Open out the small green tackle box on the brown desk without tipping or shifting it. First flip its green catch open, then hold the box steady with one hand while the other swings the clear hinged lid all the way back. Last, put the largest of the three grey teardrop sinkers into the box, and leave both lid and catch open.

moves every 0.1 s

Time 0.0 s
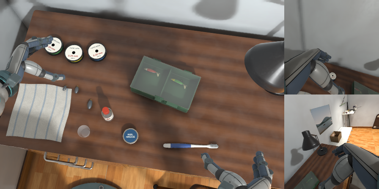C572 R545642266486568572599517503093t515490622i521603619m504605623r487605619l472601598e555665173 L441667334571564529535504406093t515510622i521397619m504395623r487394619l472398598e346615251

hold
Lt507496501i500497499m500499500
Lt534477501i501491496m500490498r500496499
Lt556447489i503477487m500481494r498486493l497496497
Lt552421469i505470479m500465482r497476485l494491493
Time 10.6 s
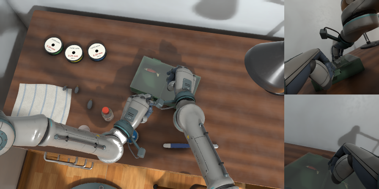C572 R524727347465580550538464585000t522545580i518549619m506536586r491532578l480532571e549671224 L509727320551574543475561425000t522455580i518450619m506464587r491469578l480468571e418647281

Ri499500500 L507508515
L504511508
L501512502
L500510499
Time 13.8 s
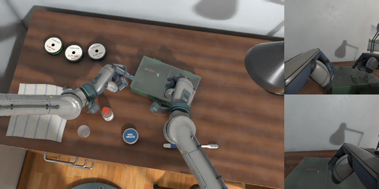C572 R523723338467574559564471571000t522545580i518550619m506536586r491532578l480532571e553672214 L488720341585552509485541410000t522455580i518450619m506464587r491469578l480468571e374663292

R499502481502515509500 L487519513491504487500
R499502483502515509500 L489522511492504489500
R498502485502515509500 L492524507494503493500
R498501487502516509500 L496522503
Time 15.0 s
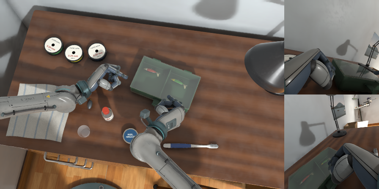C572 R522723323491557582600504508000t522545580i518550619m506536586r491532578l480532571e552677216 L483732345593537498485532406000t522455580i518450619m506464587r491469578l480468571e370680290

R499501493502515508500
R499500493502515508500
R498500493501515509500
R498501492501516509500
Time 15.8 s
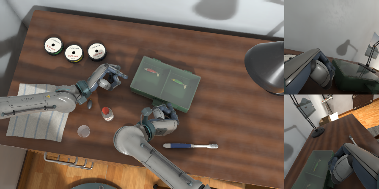C572 R522724316515553584588532465000t522545580i518550619m506536586r491532578l480532571e548677225 L483732345593537498485532406000t522455580i518450619m506464587r491469578l480468571e370680290

R499504493502515508500e495506507
R499508494501513507500
R499514496500509505500
R500517498500504503500
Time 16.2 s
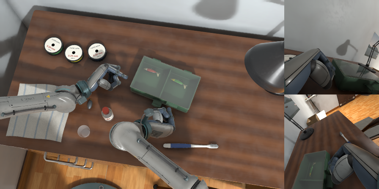C572 R521727313525553581576541450000t522545580i518550619m506536586r491532578l480532571e545679228 L483732345593537498485532406000t522455580i518450619m506464587r491469578l480468571e370680290

R500512499
hold
hold
hold
hold
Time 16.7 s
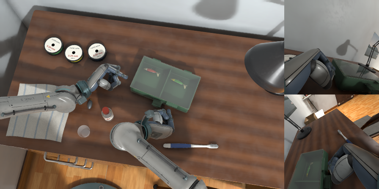C572 R521730313525553581575542449000t522545580i518550619m506536586r491532578l480532571e545681228 L483732345593537498485532406000t522455580i518450619m506464587r491469578l480468571e370680290

hold
L500498499
L499497498
hold
L499500499
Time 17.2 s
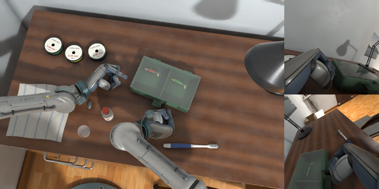C572 R521730313525553581575542449000t522545580i518550619m506536586r491532578l480532571e545681228 L482732345593537498485532406000t522455580i518450619m506464587r491469578l480468571e370679290

hold
hold
R501504502 L502504499
R501508504 L503508497
R501510505 L505509496
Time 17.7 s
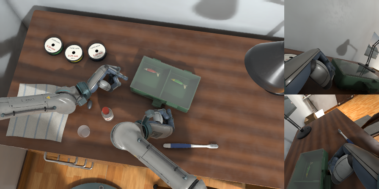C572 R522732314525553581575542449000t522545580i518550619m506536586r491532578l480532571e545681228 L483733344593537498485532406000t522455580i518450619m506464587r491469578l480468571e371680290

R502509506 L506507496
R503505507 L507504496
R504502507 L507502497
R502498504 L505500498
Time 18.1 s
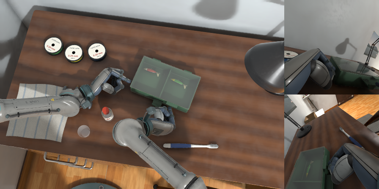C572 R523734317525553581575542449000t522545580i518550619m506536586r491532578l480532571e544683229 L486735342593537498485532406000t522455580i518450619m506464587r491469578l480468571e373681290

R501495502
R500492501
R500492500 L500500500
R500490500
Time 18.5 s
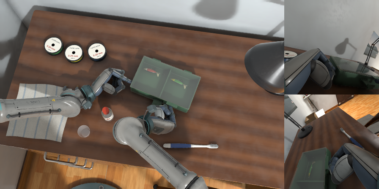C572 R523732317525553581575542449000t522545580i518550619m506536586r491532578l480532571e544681229 L486735342593537498485532406000t522455580i518450619m506464587r491469578l480468571e373681290

R500489500
R500489500
R500490501
R501492501 L499496501e495500499
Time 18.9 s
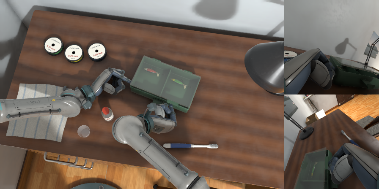C572 R523727317525553581575542449000t522545580i518550619m506536586r491532578l480532571e545679229 L486735342593537498485532406000t522455580i518450619m506464587r491469578l480468571e373681290

R501494501 L497492501
L498489500
L500488500
L503492499
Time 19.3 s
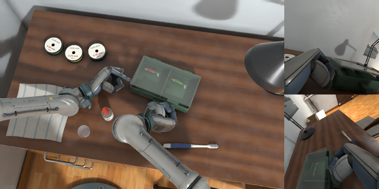C572 R523725318525553581575542449000t522545580i518550619m506536586r491532578l480532571e545678229 L486731342593537498485532406000t522455580i518450619m506464587r491469578l480468571e371680290

L506494498
L506497497
L504500498
L502504500
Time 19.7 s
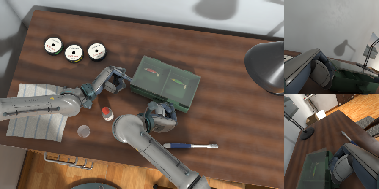C572 R523725318525553581575542449000t522545580i518550619m506536586r491532578l480532571e545678229 L488729342593537498485532406000t522455580i518450619m506464587r491469578l480468571e372679291

L501506500
L500505500
L500504500
hold
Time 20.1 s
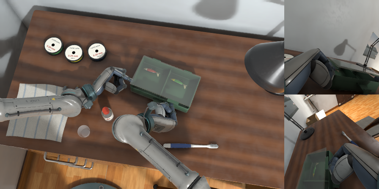C572 R523725318525553581575542449000t522545580i518550619m506536586r491532578l480532571e545678229 L488731342593537498485532406000t522455580i518450619m506464587r491469578l480468571e373680291

hold
hold
Li499500500
R501496503 L500503500
R503489507 L500502500
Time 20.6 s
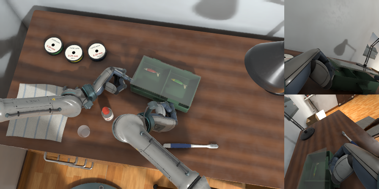C572 R523724318525553581575542449000t522545580i518550619m506536586r491532578l480532571e545678229 L488731342593537498485532406000t522455580i518450619m506464587r491469578l480468571e373680291

R505483512501500500500
R507478516 Li500501500
R508477519502500499500e496494507
R509477522503500499500e495495508
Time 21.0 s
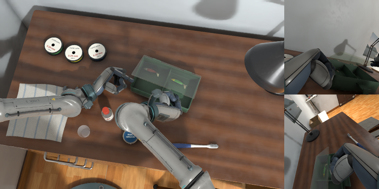C572 R526714325525551582575543450000t522545580i518550619m506536586r491532578l480532571e544675231 L488731342593537498485532406000t522455580i518450619m506464587r491469578l480468571e373680291

R510481524503500499500e494497509
R511483526503500499500e494499508
R511487527504500499500
R512489528505500498500
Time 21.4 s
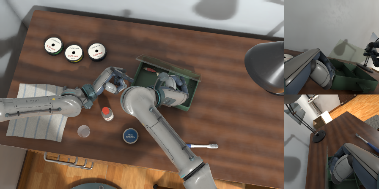C572 R531707337526546585576545452000t522545580i518550619m506536586r491532578l480532571e541674235 L488731342593537498485532406000t522455580i518450619m506464587r491469578l480468571e373680291

R512492529505500498500 Li500501499
R513495530505500498500
R513499529505500499500 Li500502499
R513502529505500499500
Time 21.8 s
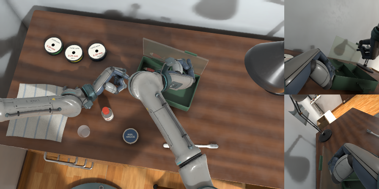C572 R537705350527539588576546455000t522545580i518550619m506536586r491532578l480532571e536675241 L488731342593537498485532406000t522455580i518450619m506464587r491469578l480468571e373680291

R512506529504500498500 Li500502500
R512509529504499498500e482512515 Li500503499
R511511527e481513513 Li500504499
R509512522502500500500
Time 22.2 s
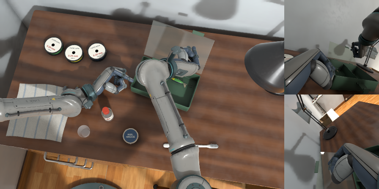C572 R542708361528535589578547458000t522545580i518550619m506536586r491532578l480532571e528680247 L488731342593537498485532406000t522455580i518450619m506464587r491469578l480468571e373680291

R504507510
R498497493 Li500502499
R494487479
R491482470
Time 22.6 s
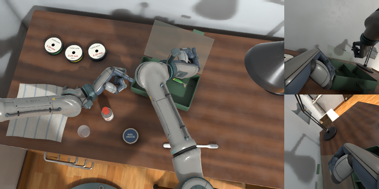C572 R541706357528534590578547458000t522545580i518550619m506536586r491532578l480532571e530679246 L488731342593537498485532406000t522455580i518450619m506464587r491469578l480468571e373680291

R490482470 L500501499i500503499
R492486476 L500498500i500503499
R495491484 L500493500
R498496493 L500486500i500499500
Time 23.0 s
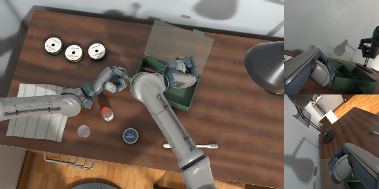C572 R538700348528534590578547458000t522545580i518550619m506536586r491532578l480532571e537675239 L488729341593537498485532406000t522455580i518453618m506464587r491469578l480468571e373678291

L496483501i500498501
L490480505
L490485505
L495493502
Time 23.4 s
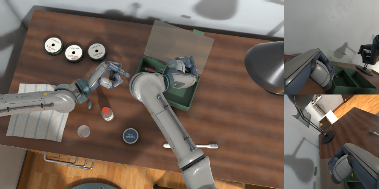C572 R538700348528534590578547458000t522545580i518550619m506536586r491532578l480532571e538675239 L485722343593537498485532406000t522455580i518451619m506464587r491469578l480468571e369674291

L499499500
hold
hold
Lt499500502i499497501
Lt498503515i498484504
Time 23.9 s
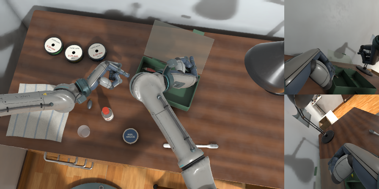C572 R538700348528534590578547458000t522545580i518550619m506536586r491532578l480532571e538675239 L485722343593537498485532406000t522455580i518450619m506464587r491469578l480468571e368673291

Lt496521535i497466503l501500500
Lt494542539i498457500
Lt495551527i499462496l502500500
Li500477495
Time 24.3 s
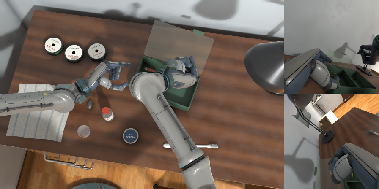C572 R538700348528534590578547458000t522545580i518550619m506536586r491532578l480532571e538675239 L485722343593537498485532406028t517481618i515413623m506464587r491469578l481468571e368673291

Lt499520500
hold
hold
R504500490498496497500 L497500499502503503500t500489500i500511503
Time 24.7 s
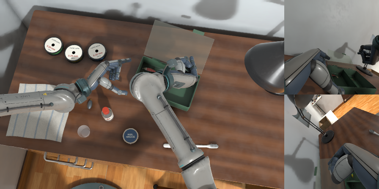C572 R538700348528534590578547458000t522545580i518550619m506536586r491532578l480532571e538675239 L485722343593537498485532406065t515510622i515397619m506464587r491469578l481468571e368673291

R509501479497493494500 L494500497504507506500t500487500e491500498
R512500471496491492500 L491499496505510508500t500488500i500510503
R513501469496490492500 L489500495506512509500t500491496i500508496
R513501470496490492500 L488500496507512510500t500489488i501513484
